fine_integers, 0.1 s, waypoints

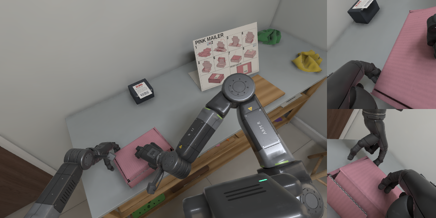R 480 5 845, 23 5 -97, 94 23 24, 62, tips 16 11 125, 24 87 125, 6 88 125, -10 40 66, -21 39 59. L 597 111 810, -17 -3 -98, -75 66 11, 73, tips 15 -3 124, 24 -91 125, 6 -91 125, -9 -40 66, -22 -39 60. Base. Camera 176 82 1561, 53 -33 -78, -61 -79 -8
48032,534,84469,18358,23403,2797,6152,1551,1134,12453,2387,8732,12540,585,8841,12537,-983,3985,6578,-2100,3941,5936,59711,11149,81000,12353,-27010,-706,7309,1527,-261,12420,2368,-9081,12511,634,-9058,12508,-943,-4011,6554,-2157,-3866,5976,0,0,0

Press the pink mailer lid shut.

47376,562,83147,18887,24140,1400,6142,1454,852,12452,2385,8567,12549,589,8567,12528,-989,3988,6405,-2072,3943,5951,59732,11168,81061,12472,-26961,-700,7262,1526,-289,12406,2377,-9149,12513,660,-9130,12480,-946,-4018,6392,-2142,-3859,5975,25,25,-2
